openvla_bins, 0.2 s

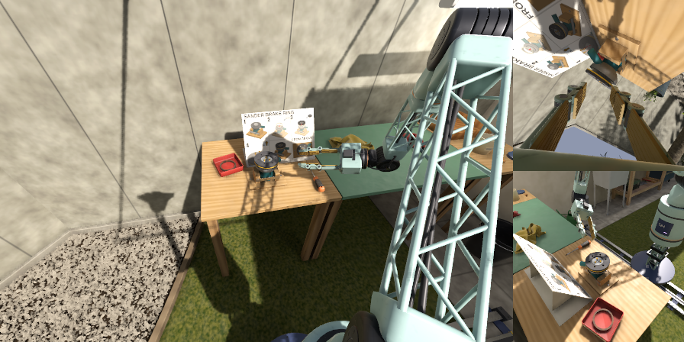R 226 -57 963, -94 -2 35, -14 93 -34, 54. Base. Camera 778, 0 -74 -67

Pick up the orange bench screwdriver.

143 138 134 109 149 168 78 128 128 128
